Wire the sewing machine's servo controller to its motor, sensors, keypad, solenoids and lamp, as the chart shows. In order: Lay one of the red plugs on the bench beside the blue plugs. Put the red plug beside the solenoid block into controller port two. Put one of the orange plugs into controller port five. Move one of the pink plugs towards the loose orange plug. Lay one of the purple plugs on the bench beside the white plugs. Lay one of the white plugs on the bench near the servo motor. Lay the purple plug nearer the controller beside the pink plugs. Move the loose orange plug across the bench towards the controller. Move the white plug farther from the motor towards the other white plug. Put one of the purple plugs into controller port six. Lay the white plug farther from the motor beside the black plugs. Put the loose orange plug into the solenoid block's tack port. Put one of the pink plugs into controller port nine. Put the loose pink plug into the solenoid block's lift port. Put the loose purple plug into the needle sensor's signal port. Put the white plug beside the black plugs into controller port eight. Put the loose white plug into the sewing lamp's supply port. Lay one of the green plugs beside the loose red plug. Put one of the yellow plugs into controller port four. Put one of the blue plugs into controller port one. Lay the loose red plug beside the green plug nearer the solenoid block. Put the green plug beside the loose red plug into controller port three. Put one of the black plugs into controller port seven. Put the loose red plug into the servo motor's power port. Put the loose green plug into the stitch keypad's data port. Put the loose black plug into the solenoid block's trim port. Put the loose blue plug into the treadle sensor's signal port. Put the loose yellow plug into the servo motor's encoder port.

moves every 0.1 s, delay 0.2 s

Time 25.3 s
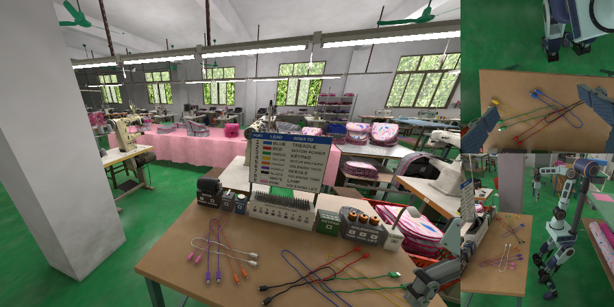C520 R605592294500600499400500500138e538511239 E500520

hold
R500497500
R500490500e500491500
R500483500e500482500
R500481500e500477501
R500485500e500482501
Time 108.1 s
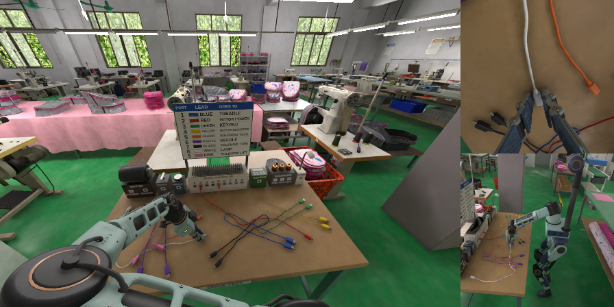C532 R466674349532594512463501593014e448562266 E494532

hold
hold
hold
hold
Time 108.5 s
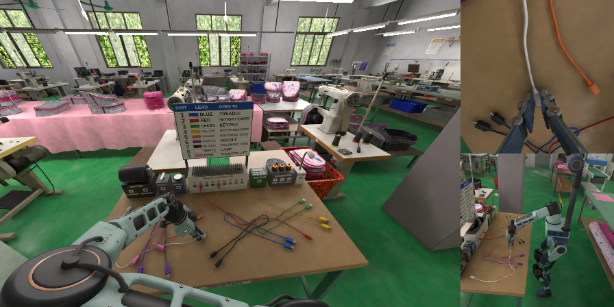C532 R466674349532594512463501593013e448563266 E494532

R497486499500498500500e502494492
R492474497500494500500e505486485
R479473490500483500500e508480476
R466479484500473500500
R458481481501468500500
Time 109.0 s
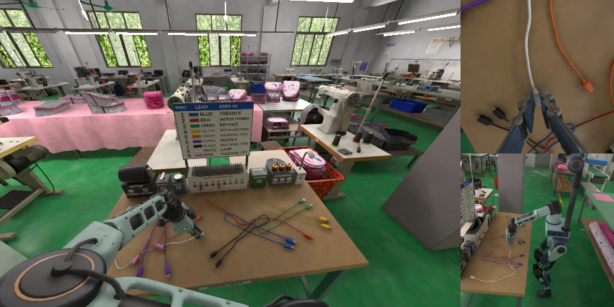C532 R464668349531594514459500591013e449559263 E494532

R457480480500467500500
R458480480500469499500
R456479480500471500500
R456479479500474500500e513485482
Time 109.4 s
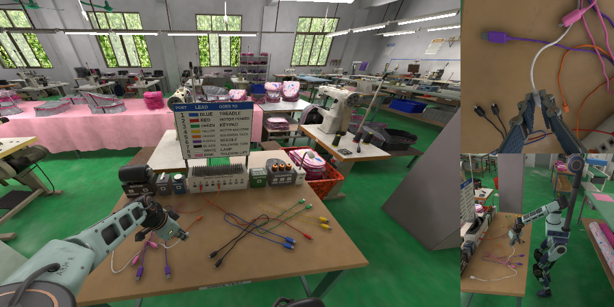C532 R448659341522594526424500565013e454549251 E494532

R455479479500475500500e512487485
R455480479500476500500e511488490
R454482481499475500500e510489495
R453490486499475500500
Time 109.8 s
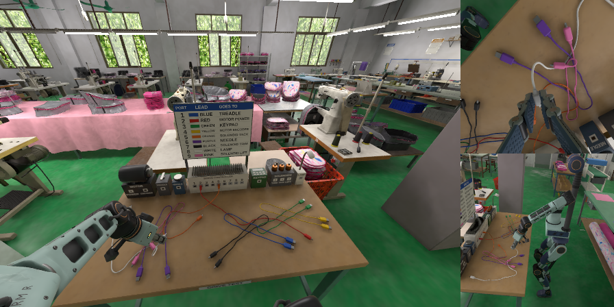C532 R430650332510594533404500529013e460543242 E494532

R449499490500474501500
R450507496500475501500
R449512500500476501500
R450515502500476501500
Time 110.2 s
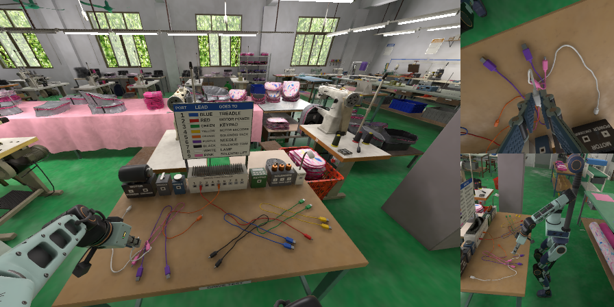C532 R406646325496594534401501486013e461541245 E494532

R451516502499476501500e486516524
R453518502499474501500
R457521502500473502500
R463523503500472502500
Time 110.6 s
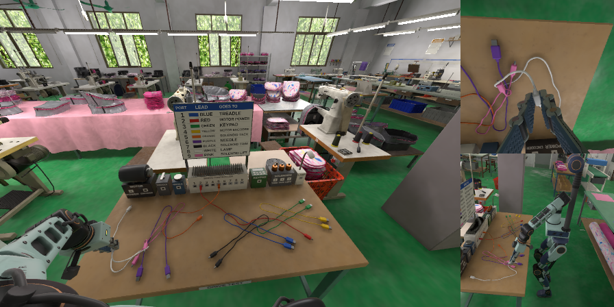C532 R387651326486594531410501456013e456547252 E494532

R469523504500473502500
R471525504500473502500
R473525504500474501500
R481522503500481501500
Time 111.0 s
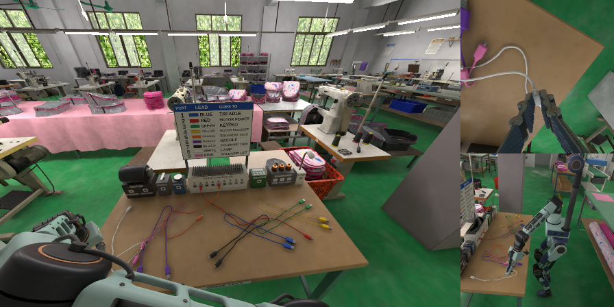C532 R370660327474594523435501424013e451554266 E494532

R490519502499489501500
R496517501
R500515501500499501500
R501509500
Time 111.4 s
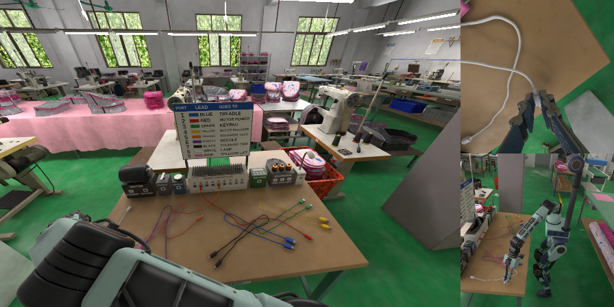C532 R361670327468594514459500409013e449563277 E494532

hold
R500500500
hold
R500500500500500500510
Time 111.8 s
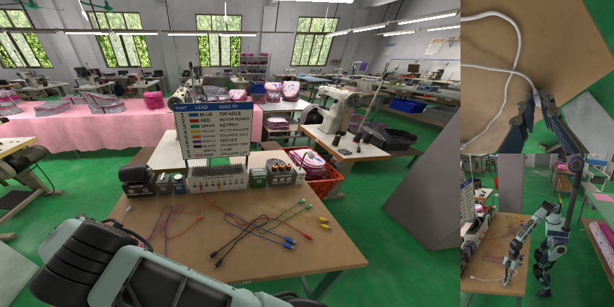C532 R361674328467593514460500408013e449565278 E494532

R500500500500500500508
hold
hold
R501498499
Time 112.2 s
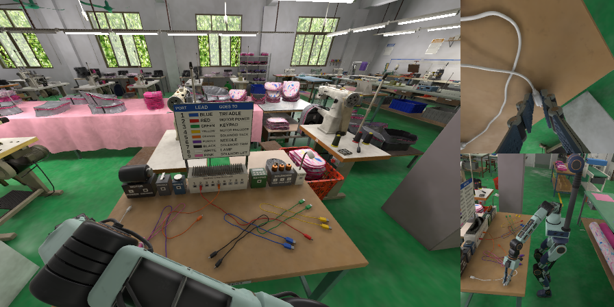C532 R361674328467593514460500408021e449565278 E494532

R505487496
R510474492500499500513
R519466489500493500500
R527466489500484499500e524458503
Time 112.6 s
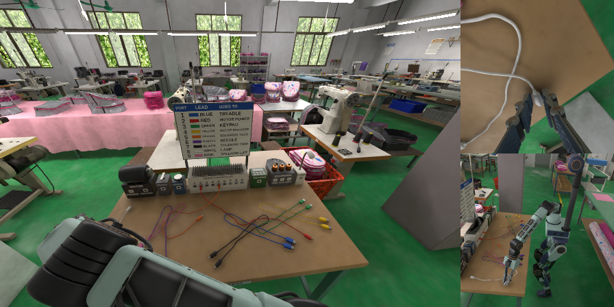C532 R362672327467593514460500408021e450562277 E494532

R534476493500473499500
R538487496500464499500
R540491498499459499500
R541491498499458499500
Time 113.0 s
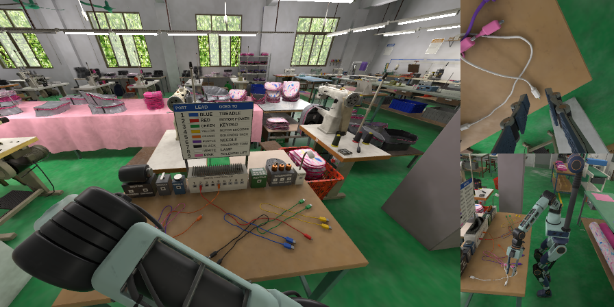C532 R373658323465593507482501402034e459545280 E494532

R541492498499458499500
R541492498499458500500e524494527
R541492498499458500500e520496521
R541493497500458499500
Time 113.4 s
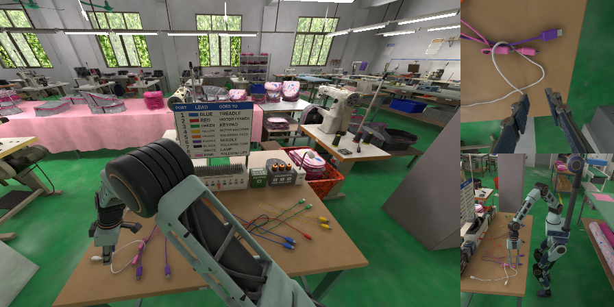C532 R390655322468594486542501409034e474537297 E494532

R542495498500458499500
R542498498500459499500
R542502498499458499500
R542506498499458500500
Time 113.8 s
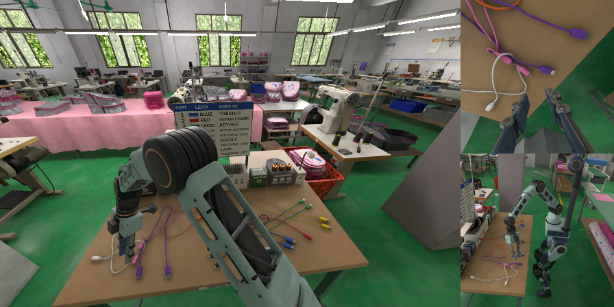C532 R408651320482594471587501451034e481535304 E494532

R541510499500459500500
R539512499500462499500
R530510498500470499500e499501501
R521507499500478500500
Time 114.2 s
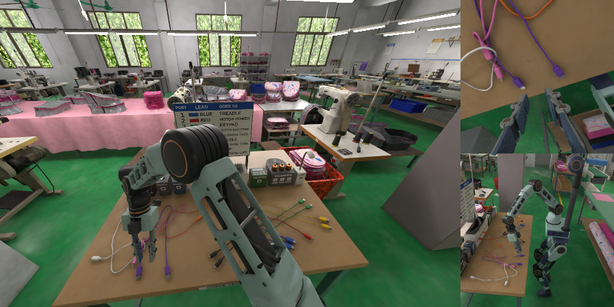C532 R426654320503594466599501511034e486536309 E494532

R511503499500489500500
R504501500500497499500
hold
hold
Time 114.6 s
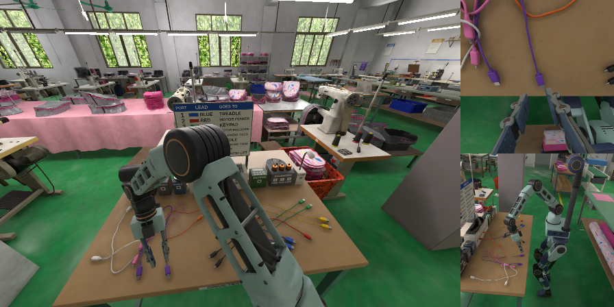C532 R436657320514594469590501543034e486536310 E494532

R503515500
R506530500
R506533500500500500500
R504527500
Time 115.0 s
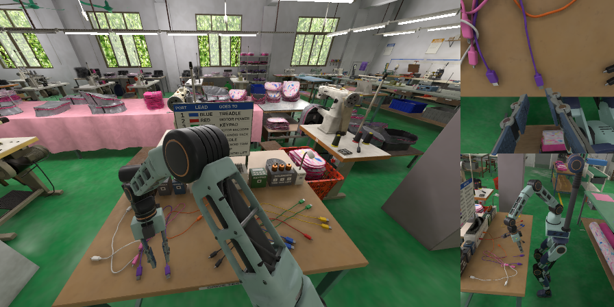C532 R437661320515594469590500543034e484539312 E494532

R502523500
R500520501
R499511501
R500503500
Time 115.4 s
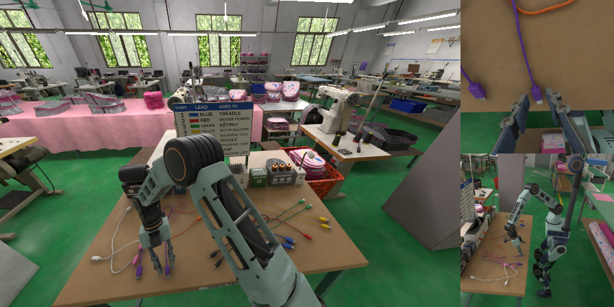C532 R438672319515594469590500543034e482543314 E494532

R500503500
hold
hold
R500501500
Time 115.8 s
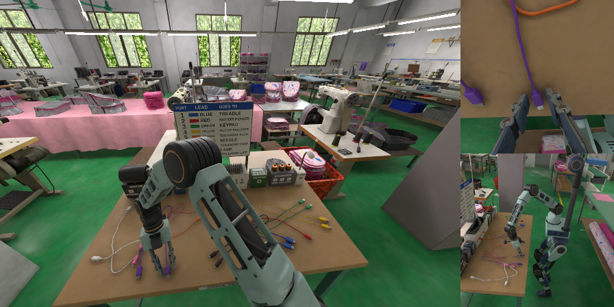C532 R438674320515594469590500543034e481545315 E494532

R500500500500500501490
R500500500500500501490
R499500500500500500468
hold
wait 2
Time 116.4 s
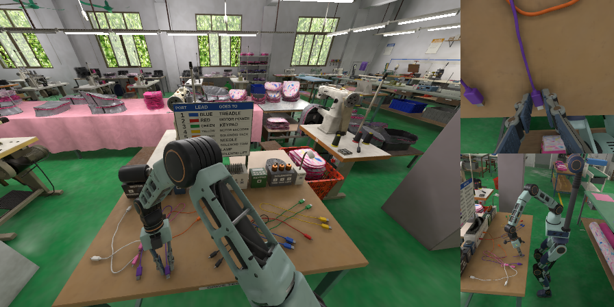C532 R438674320515594469590500543018e482545315 E494532

hold
hold
R500485500500502500500
R501468501500506500500e512479490
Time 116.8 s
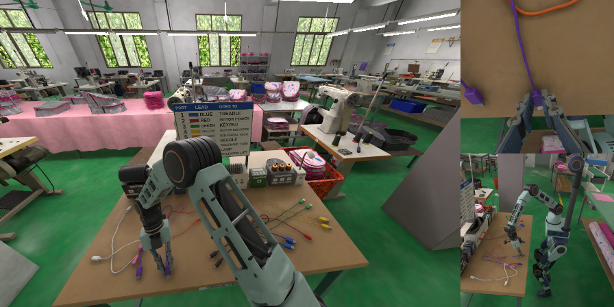C532 R438674320515594469590500543017e482545315 E494532

R502453505500519500500e522469486
R504446508499533500500e530464483
R505441511499540500500
R506441511499541500500
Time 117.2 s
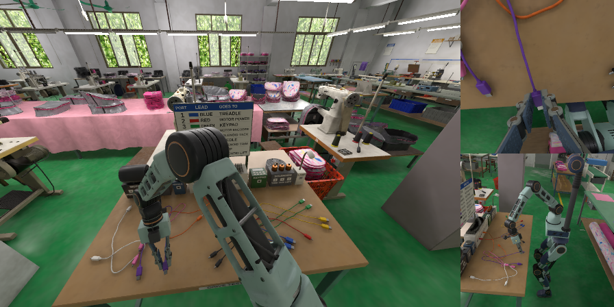C532 R439662320510594468595500531017e487536311 E494532

R509447514499542499500
R512457518499541499500
R515468524499541500500
R518477527499541500500
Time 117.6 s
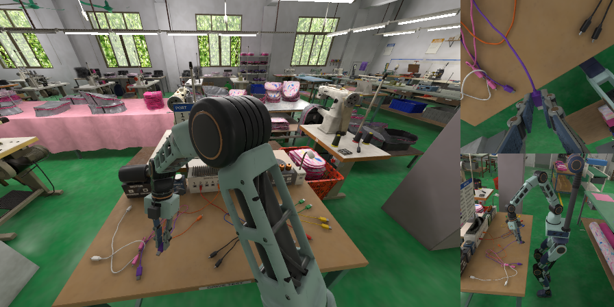C532 R441637325489594468595501470017e502521300 E494532

R523487532499541500500
R526495535500541499500
R528502538500541499500
R530506540500541499500
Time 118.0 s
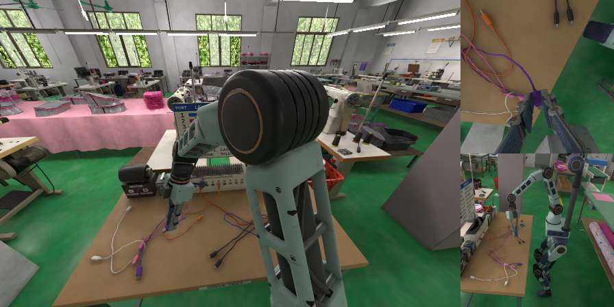C532 R449626337472594480559500419017e512513292 E494532

R531507541500541500500
R532507541501542500500
R532508541501542499500
R531508540500542499500e492502501
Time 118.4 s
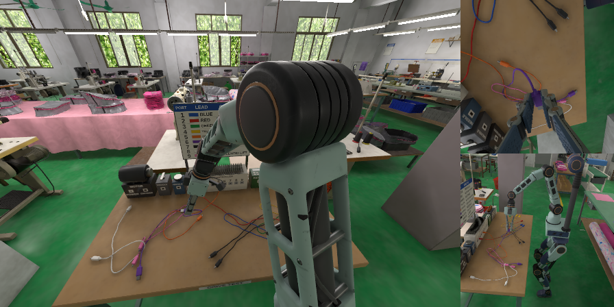C532 R462628354466594499501499400017e517512290 E494532

R530508540500541499500
R530510541501541499500
R530517544501541499500
R527525547500539499500
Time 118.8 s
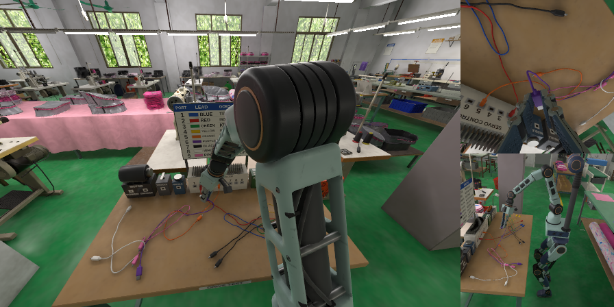C532 R477632374474594521436499423017e513514292 E494532

R522531545500534499500
R518535542501528500500
R512535537502521500500
R508534532501515500500
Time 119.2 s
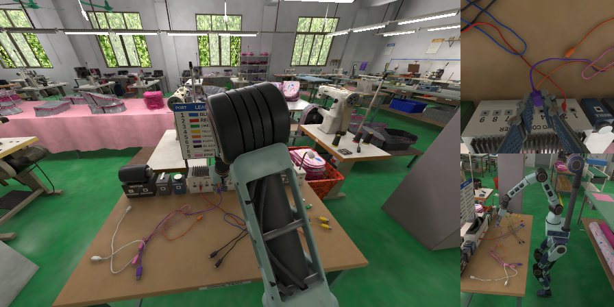C532 R487641391488595530407500464017e504521302 E494532

R503528525501509500500
R500521517
R499512508
R499504502
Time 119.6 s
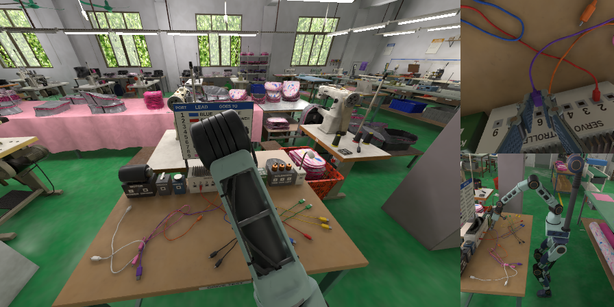C532 R491655405496594533401500488017e496533314 E494532

hold
hold
R504502509
R507504518
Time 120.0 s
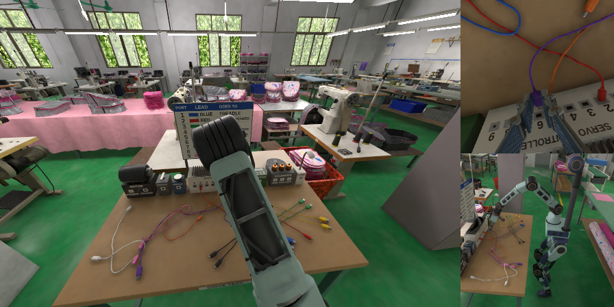C532 R491658407496594534401500488017e495536317 E494532

R505505519
R501504514
R499503509
R499502509
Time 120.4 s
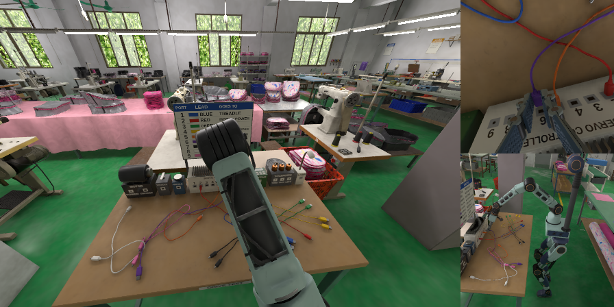C532 R493659413496594533401500488017e496539321 E494532

R499501511
R499500515
R498500519
R498500522
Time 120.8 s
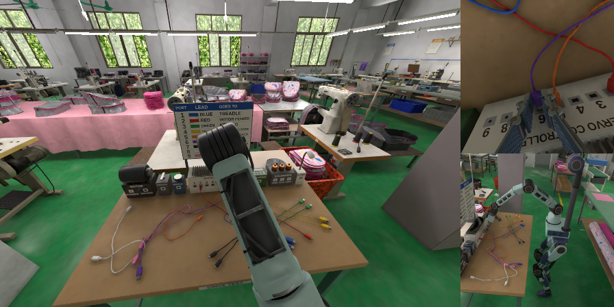C532 R492661416496595532401500488017e496543324 E494532

R497500522
R498499521
R498501510
hold
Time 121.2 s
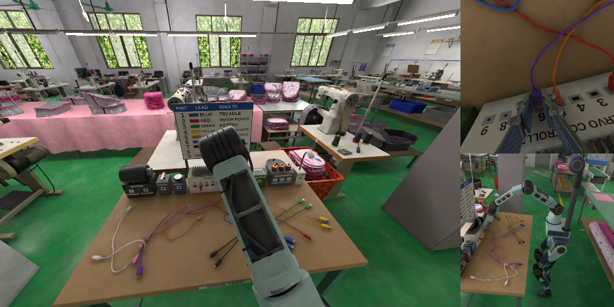C532 R492660420496595532401500488017e496546326 E494532

R499500506
R499500502
R500500498e496497496
R500499497e496498497
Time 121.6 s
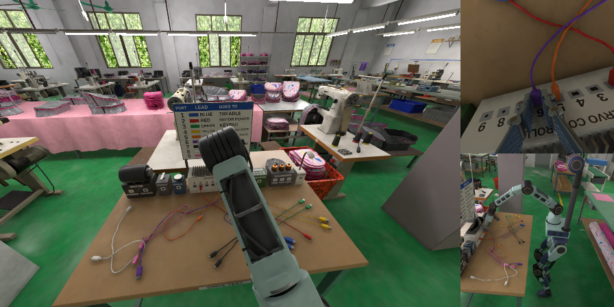C532 R492660421496594533401500488017e496545326 E494532

Re498499498
hold
hold
R500499497499500500510
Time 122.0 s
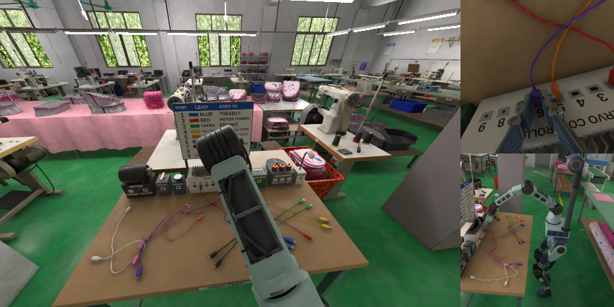C532 R492660420496594534401500488017e495544324 E494532

R500499497499500500509
hold
hold
R500498499
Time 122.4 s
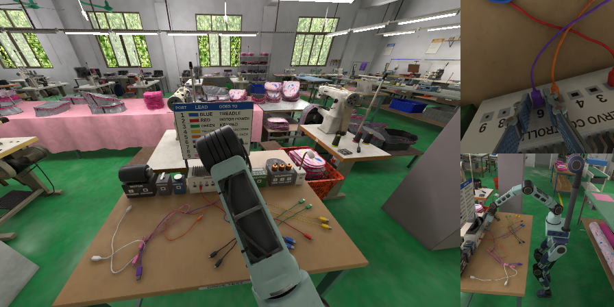C532 R492660419496594534401500488026e495544324 E494532

R501487493
R500474486500500500504
R492467476500497500500
R479470469500493500500
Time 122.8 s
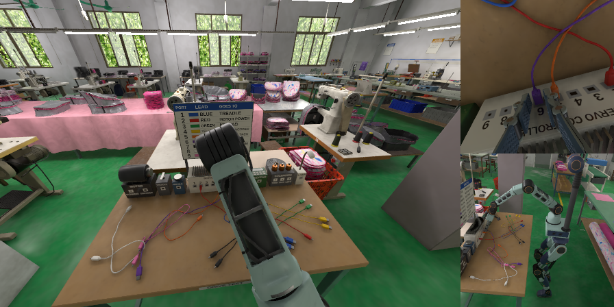C532 R492655416496594534401500488028e496540320 E494532

R463482466500488499500
R449495465499484499500
R443502464499482500500
R443503464500481500500
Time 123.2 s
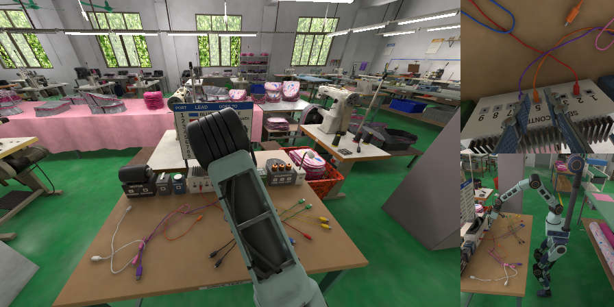C532 R478646402491594533404500471030e494530309 E494532

R442502463500481500500
R441502463499481500500
R443502464499482500500
R443502464500482501500e486501488
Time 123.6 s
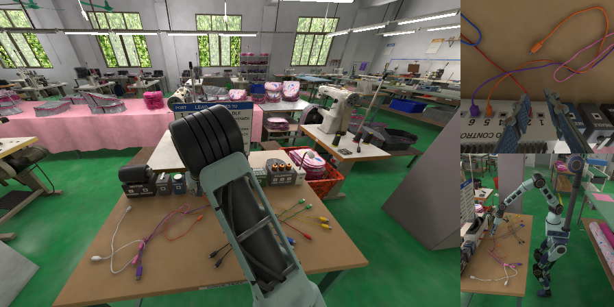C532 R456647388483594530414501449030e492528304 E494532

R442502464500481501500
R443502464499482500500
R443502464499482500500
R442502463500481501500
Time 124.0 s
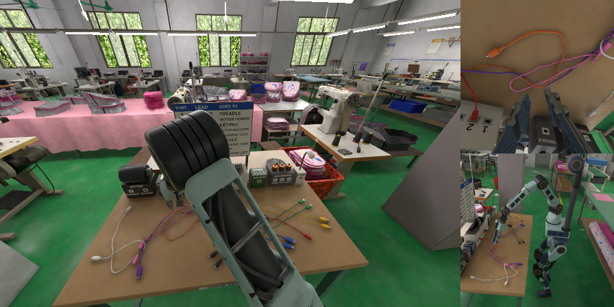C532 R431648373475594524431500427030e486528298 E494532

R443503463500481501500
R444504464500482500500
R443505464500482501500
R443507463500482501500
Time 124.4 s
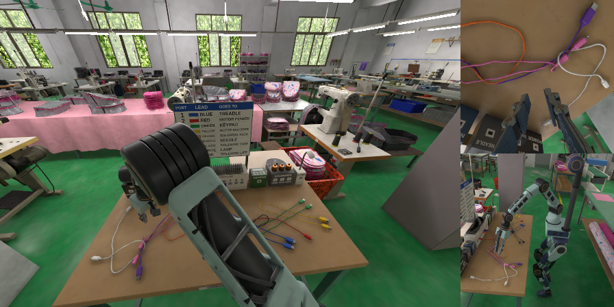C532 R406649357470594516454500411030e479532296 E494532

R443509464500482501500
R444510464500482501500e474528497
R445510465500482501500e474531496
R448510466500483501500e475534497
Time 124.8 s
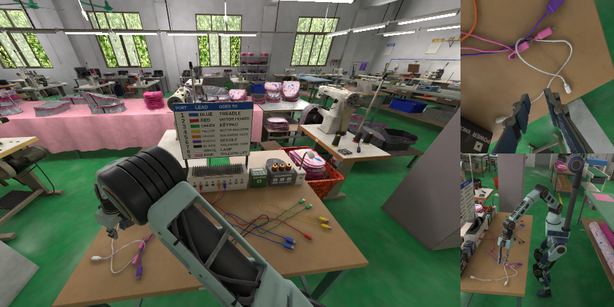C532 R379653339467594506483500401030e466544294 E494532

R458508473500486501500e479531498
R470506481500490501500
R485502491
hold
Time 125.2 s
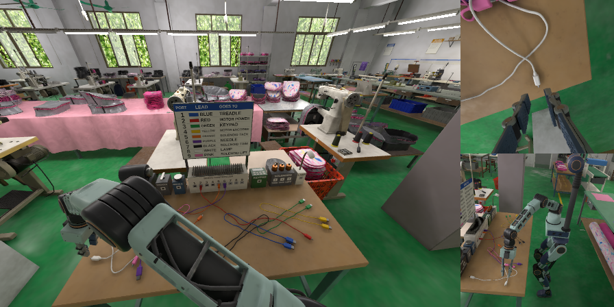C532 R362656328467594500503500400030e458555292 E494532

R500500500
hold
R501503500
R504515502500502500500
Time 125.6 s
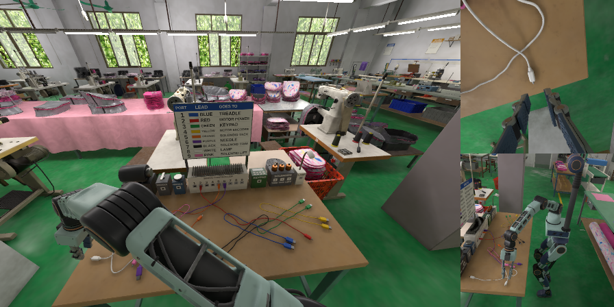C532 R359657326466594499505500400030e456558292 E494532

R508528504500505500500
R508532505500505500500
R505527503500503500500
R503522501
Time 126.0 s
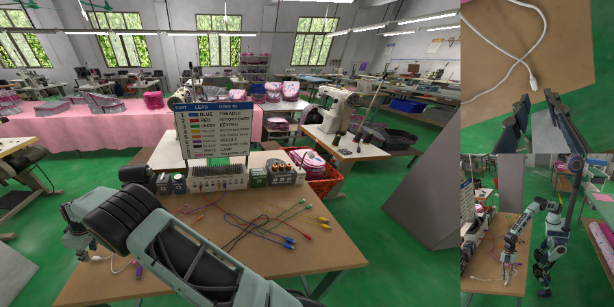C532 R362667328466594500500500400030e455561293 E494532

R501520501
R500512501
hold
R500503500
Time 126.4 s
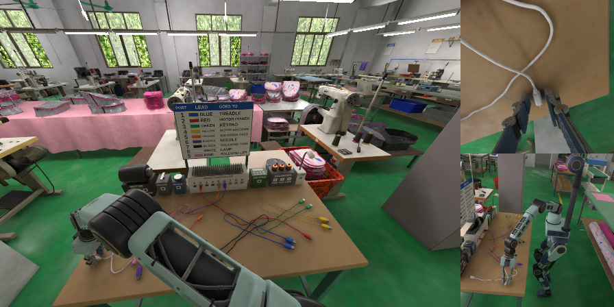C532 R362674328466594501499500400030e454564294 E494532

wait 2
R500501500
R500500500500500500490
R500500500500500500490
R500500500500500500472
hold
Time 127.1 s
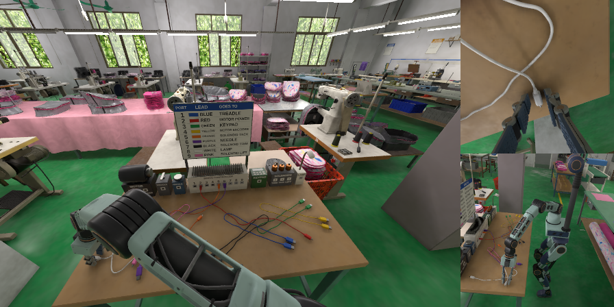C532 R362674328466594501499500400028e454564294 E494532

hold
hold
hold
hold
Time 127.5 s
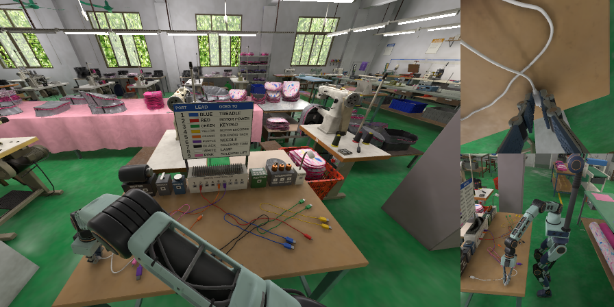C532 R362674328466594501499500400013e454564294 E494532

hold
hold
R503486501500503500500
R508472502500507500500
R520466505500517500500
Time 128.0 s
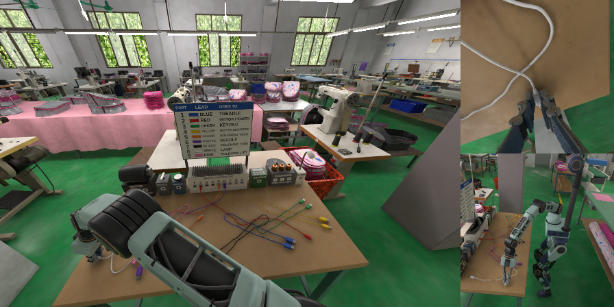C532 R363673328466594501498500400013e454564294 E494532

R533471509499528500500
R539472511499534500500
R540471511500535499500
R540475509500534498500
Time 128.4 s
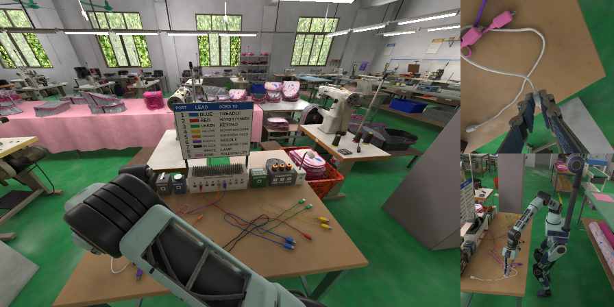C532 R373660331466594511467499405013e459550288 E494532

R541478507500535498500
R542482504500535499500e503487459
R543485502500535499500
R544488501500535498500
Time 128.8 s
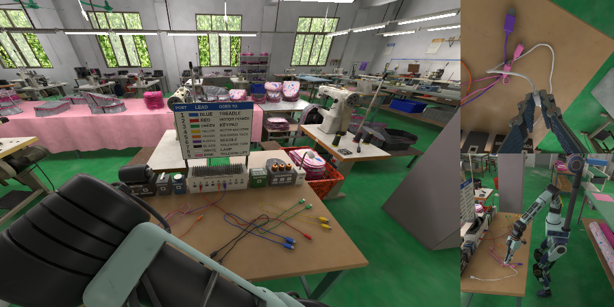C532 R393649335478594527421499439013e464536268 E494532

R544491500500534498500
R545498500500535499500
R546506500500535499500
R547514499500535499500
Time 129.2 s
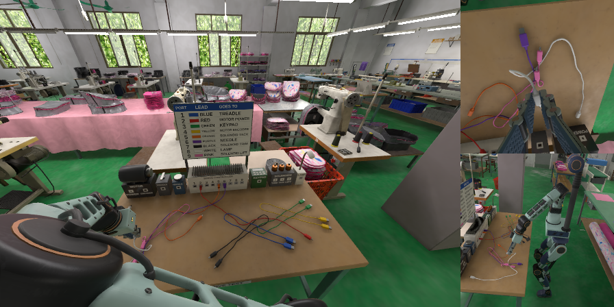C532 R410645335492594533402499479013e466533258 E494532

R548519499500535499500
R547521499500534499500e486519488
R545522500500533499500e485520493
R539520500500532499500
